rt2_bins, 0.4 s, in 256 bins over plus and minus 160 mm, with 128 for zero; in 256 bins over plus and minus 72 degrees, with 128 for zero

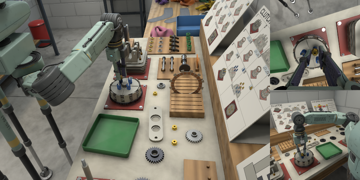R 577 121 116, 0 0 -100, 26 97 0, 23. Base. Camera 832 -716 691, -18 77 -61, 98 16 -9

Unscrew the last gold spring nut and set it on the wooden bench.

0 128 128 128 128 128 72 255 128 128 128
